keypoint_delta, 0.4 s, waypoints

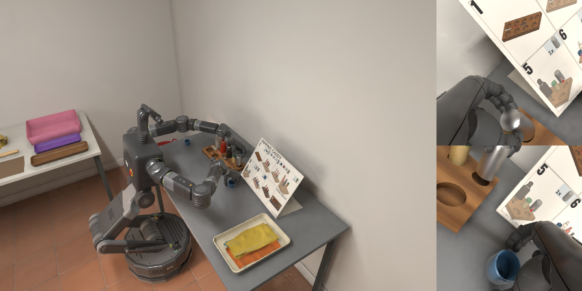R 56 1250 1335, -1 100 0, 87 0 50, 66, tips 15 6 124, 24 87 125, 6 87 125, -10 40 66, -21 39 60. L 111 1175 1508, 1 98 -18, -100 0 -8, 28, tips 16 -24 124, 24 -67 125, 7 -67 125, -10 -43 56, -22 -42 51. Base. Camera 1281, -1 58 81, 100 2 0

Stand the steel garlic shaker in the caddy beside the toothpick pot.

R500500500504499502496499498t500500500i500500500m500500500r500500500l500500500 L504511503516500502486499499t501480494i498512496m499509497r500501500l501500500 B500500500
